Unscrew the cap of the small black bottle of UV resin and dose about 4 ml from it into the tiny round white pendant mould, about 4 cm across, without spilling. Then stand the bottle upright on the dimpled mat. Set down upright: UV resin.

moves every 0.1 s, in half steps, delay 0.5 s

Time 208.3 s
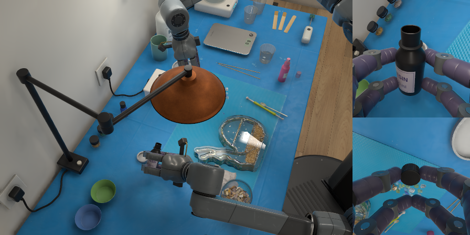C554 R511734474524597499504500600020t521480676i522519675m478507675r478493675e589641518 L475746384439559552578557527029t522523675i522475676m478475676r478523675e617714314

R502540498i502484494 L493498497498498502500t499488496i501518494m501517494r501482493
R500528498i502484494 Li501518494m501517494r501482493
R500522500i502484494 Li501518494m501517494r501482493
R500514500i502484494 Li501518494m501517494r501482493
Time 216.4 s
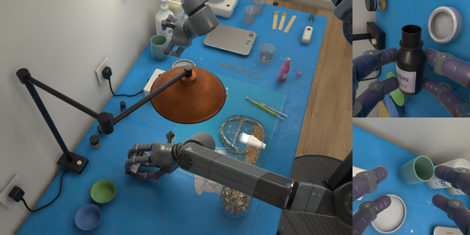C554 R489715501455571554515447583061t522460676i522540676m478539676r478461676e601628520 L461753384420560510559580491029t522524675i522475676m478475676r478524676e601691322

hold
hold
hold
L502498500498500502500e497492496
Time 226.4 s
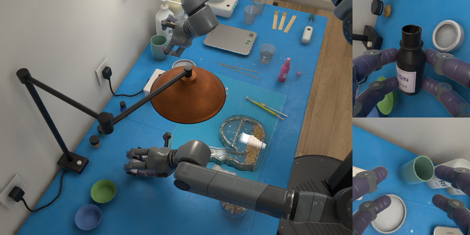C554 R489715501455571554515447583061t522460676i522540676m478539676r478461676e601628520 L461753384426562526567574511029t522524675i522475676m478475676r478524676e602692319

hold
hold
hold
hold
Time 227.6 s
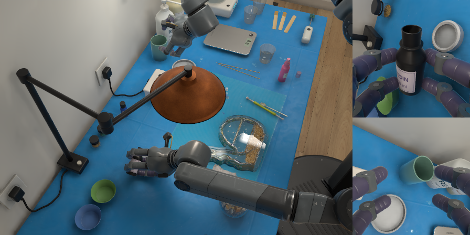C554 R489715501455571554515447583061t522460676i522540676m478539676r478461676e601628520 L461753384426563526567574511029t522524675i522475676m478475676r478524676e602692319

L505486505521492494500
L507482507527488493500
L508480511531486492500
L508480509533486491500
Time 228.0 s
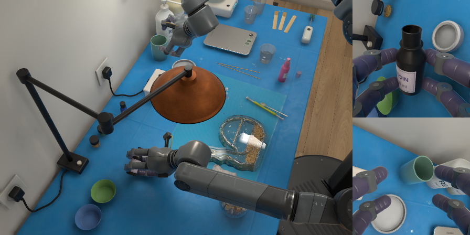C554 R489715501455571554515447583061t522460676i522540676m478539676r478461676e601628520 L461752385426562526567574512029t522524675i522475676m478475676r478524676e603692319

L510480510533486491500
L513478514533486491500
L516478521533488493500
L525478532535488493500
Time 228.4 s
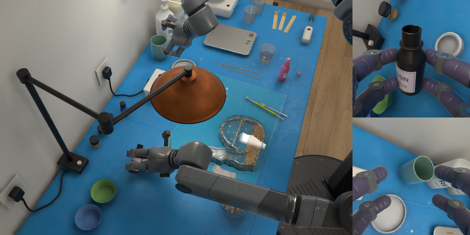C554 R489715501455571554515447583061t522460676i522540676m478539676r478461676e601628520 L462749386427561531568567528029t522524675i522475676m478475676r478524676e604694317

L536478546535488493500
L547478562536492495500e523536491
L553480573534494497500e526542497
L559480580534494497500
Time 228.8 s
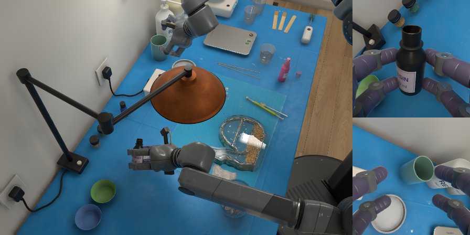C554 R489715501455571554515447583061t522460676i522540676m478539676r478461676e601628520 L465745389428558538568552551029t522524675i522475676m478475676r478524676e606697314

L562478586532494498500
L562482586530496498500
L560484586528498498500
L560490586524500497500
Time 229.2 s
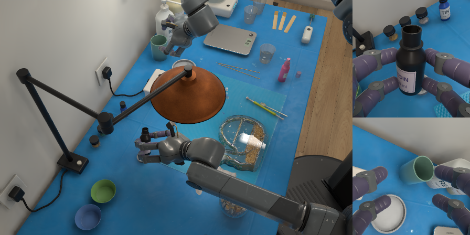C554 R489715501455571554515447583061t522460676i522540676m478539676r478461676e601628520 L472740399427550546566533568029t522524675i522475676m478475676r478524676e610702311

L559494590518502498500e527546544
L556500589512506500500e521536545
L557504591508510500500
L554506589504512499500
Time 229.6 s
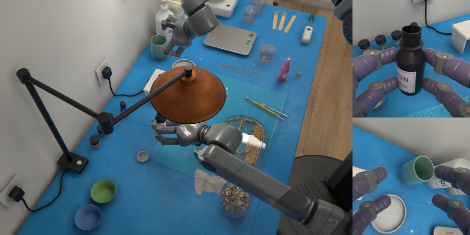C554 R489715501455571554515447583061t522460676i522540676m478539676r478461676e601628520 L485735417426539554563513577029t522524675i522475676m478475676r478524676e616712313

L553510589500512500500
L553510591500514500500
L555510591500514500500
L554508589500514500500
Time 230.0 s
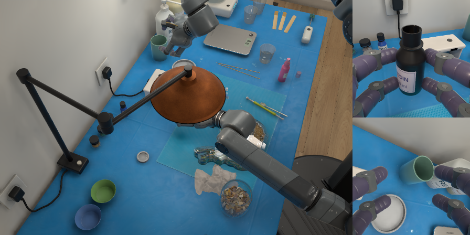C554 R489715501455571554515447583061t522460676i522540676m478539676r478461676e601628520 L498734437427532560564501577029t522524675i522475676m478475676r478524676e621721322

L558510586500514500500
L568514576500514500500
L580514562500512500500
L593514535500512500500e536532499
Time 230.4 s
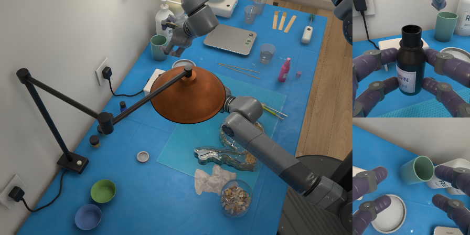C554 R489715501455571554515447583061t522460676i522540676m478539676r478461676e601628520 L510736457433531568571500570029t522524675i522475676m478475676r478524676e622723330

L602518510500512500500
L602520490500510500500
L600516480500508500500
L593518477500508498500
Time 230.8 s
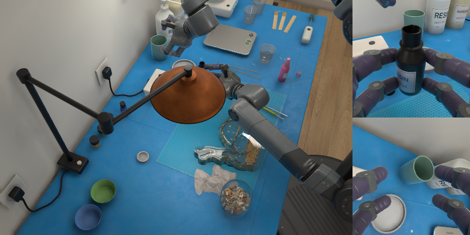C554 R489715501455571554515447583061t522460676i522540676m478539676r478461676e601628520 L524738476440531574578500563029t522524675i522475676m478475676r478524676e622724338

L582522480502506498500
L548534486
L519542494500502500500
L502538500
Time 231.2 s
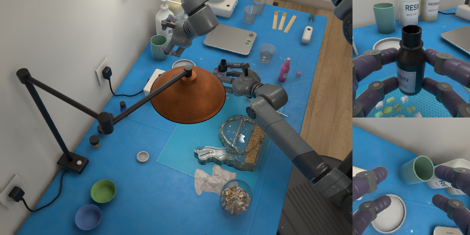C554 R489715501455571554515447583061t522460676i522540676m478539676r478461676e601628520 L545742480446531578583501556029t522524675i522475676m478475676r478524676e632732335

L498526498
L500512498
L502504498
hold
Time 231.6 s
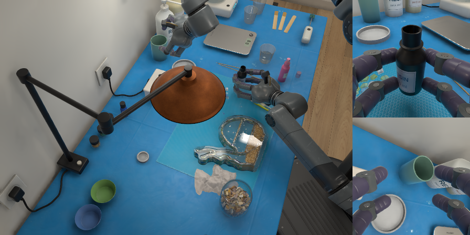C554 R489715501455571554515447583061t522460676i522540676m478539676r478461676e601628520 L562747476449531580584500554029t522524675i522475676m478475676r478524676e642737327

hold
L500500500
L498504502
L496506503
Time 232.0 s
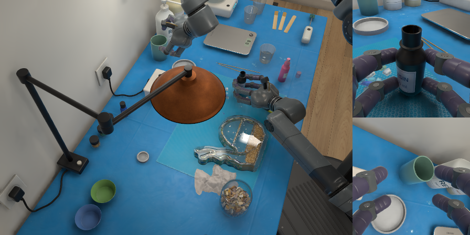C554 R489715501455571554515447583061t522460676i522540676m478539676r478461676e601628520 L563754476450531581585500553029t522524675i522475676m478475676r478524676e642737326

L498508502
L500506502
L500506500
L500508500
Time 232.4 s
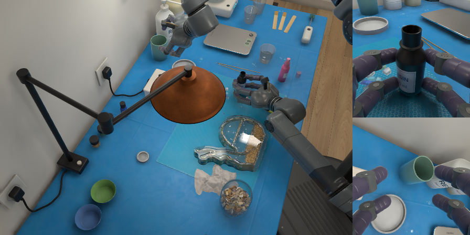C554 R489715501455571554515447583061t522460676i522540676m478539676r478461676e601628520 L563754476450531581585500553029t522524675i522475676m478475676r478524676e642737326

L500512500500500500500
L500514500
L500500500
hold
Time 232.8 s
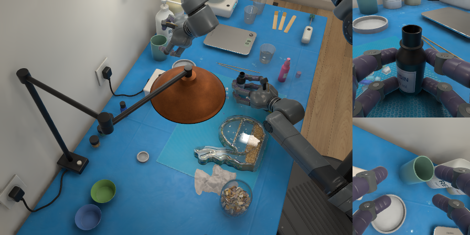C554 R489715501455571554515447583061t522460676i522540676m478539676r478461676e601628520 L562755477450531581585500553029t522524675i522475676m478475676r478524676e642737327

hold
hold
hold
hold
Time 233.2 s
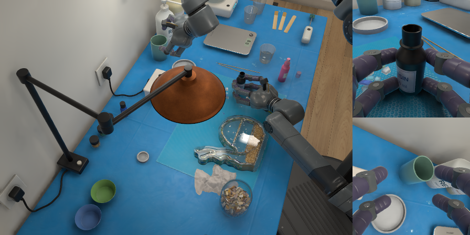C554 R489715501455571554515447583061t522460676i522540676m478539676r478461676e601628520 L562755477450530581585500553029t523524675i522475676m478475676r478524676e641737327

Lt500493498i500510497m500509497r500490497
Lt500499500i500501500m500501500r500499500
Lt500501500i500499500m500499500r500501500
Lt500503500i500498500m500498500r500503500
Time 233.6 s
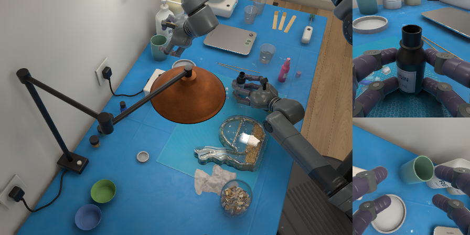C554 R489715501455571554515447583061t522460676i522540676m478539676r478461676e601628520 L562755477450531581585500553029t523524675i522475676m478475676r478524676e642737327

Lt500504500i500497500m500497500r500503500
Lt500508500i500492500m500492500r500509500
Lt500515500i500485500m500484500r500516500
Lt500514500i500486500
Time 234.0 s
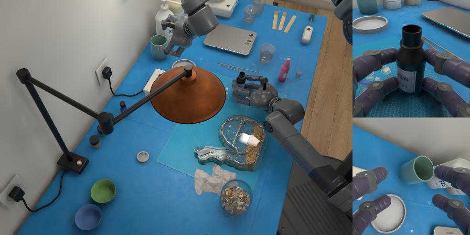C554 R489715501455571554515447583061t522460676i522540676m478539676r478461676e601628520 L562755477450531581585500553031t523524676i522474676m478474676r478525676e642737327

L500498498
Lr500504500
hold
hold
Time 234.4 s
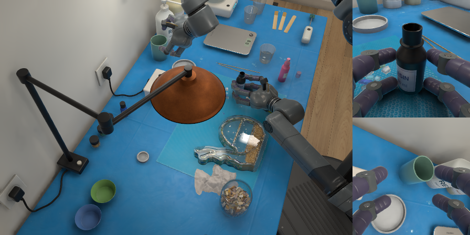C554 R489715501455571554515447583061t522460676i522540676m478539676r478461676e601628520 L562755477450531581585500553040t523530676i522470676m478470676r478529676e642737327

hold
hold
hold
hold
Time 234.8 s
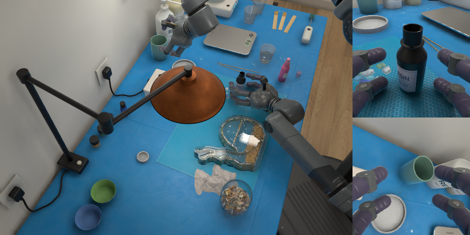C554 R489715501455571554515447583061t522460676i522540676m478539676r478461676e601628520 L562755476450531581585500553067t523543676i522457676m478457676r478543676e641737327

hold
hold
L505496493
L513492481
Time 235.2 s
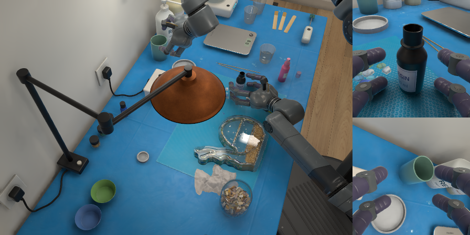C554 R489715501455571554515447583061t522460676i522540676m478539676r478461676e601628520 L562755476450531581585500553068t523543676i522457676m478457676r478543676e641737327

L522484467
L529474453498500498500
L531456451491500494500
L528434456482500489500
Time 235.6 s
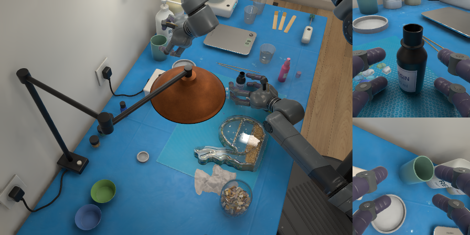C554 R489715501455571554515447583061t522460676i522540676m478539676r478461676e601628520 L562755476450531581585500553068t523543676i522457676m478457676r478543676e641737327

L523418463476500484500
L520412467474500483500
L519416472474500483500
L517428474475500485500
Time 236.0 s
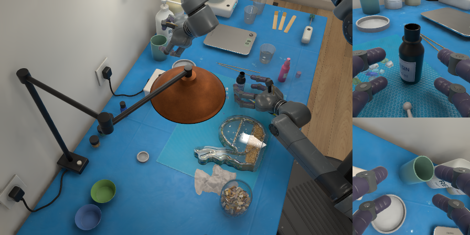C554 R489715501455571554515447583061t522460676i522540676m478539676r478461676e601628520 L566752470450532580585500553068t523543676i522457676m478457676r478543676e646738320

L513442481479502488500
L508458488486502493500e467482521
L505474493493500495500e483492516
L504490497
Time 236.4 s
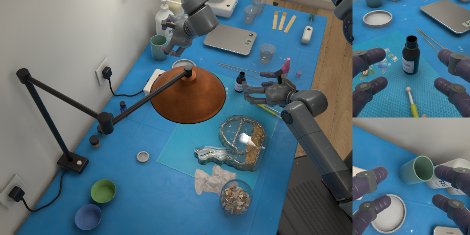C554 R489715501455571554515447583061t522460676i522540676m478539676r478461676e601628520 L572736460454549574585499553068t523543676i522457676m478457676r478543676e642735317

L500498498498500498500
hold
hold
hold
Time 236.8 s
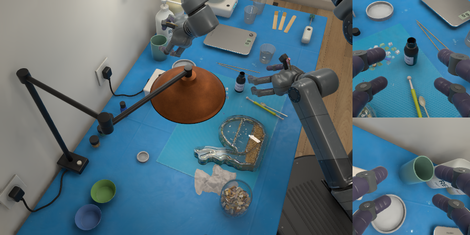C554 R489715501455571554515447583061t522460676i522540676m478539676r478461676e601628520 L575724456459562566585500553068t523543676i522457676m478457676r478543676e632730321

hold
hold
hold
hold
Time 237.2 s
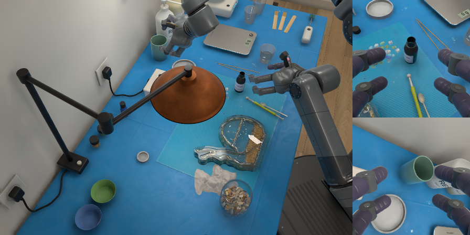C554 R489715501455571554515447583061t522460676i522540676m478539676r478461676e601628520 L575723455460564565585500553068t523543676i522457676m478457676r478543676e631729322

hold
hold
hold
hold
